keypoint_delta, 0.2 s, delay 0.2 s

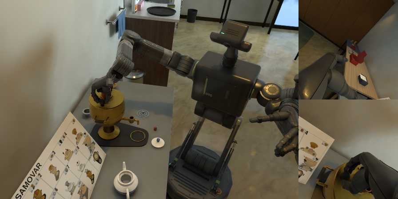R -187 638 831, 0 100 0, -97 0 25, 24, tips 15 24 124, 23 63 126, 6 63 125, -10 40 66, -21 39 60. L 377 456 471, -93 24 -26, -27 1 96, 96, tips 15 12 123, 21 -106 124, 4 -106 125, -13 -107 122, -28 -104 102. Base. Camera 921, 4 60 80, 100 -6 0

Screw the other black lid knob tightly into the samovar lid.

R502499500484501504517501495t501509498i500493498m500497499r500500495l501501495 L500500500500500500500500500 B500500500
